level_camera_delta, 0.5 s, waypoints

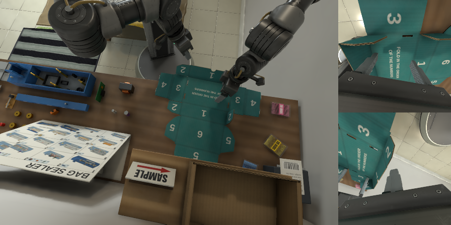R 65 592 415, 40 91 -9, -42 27 87, 0. L 210 627 260, -15 99 -6, -45 -12 -89, 84. Base. Camera 1456, -3 97 26, 100 3 0

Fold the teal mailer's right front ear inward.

R485576505485465503500 L493537501514471500501 B500500499
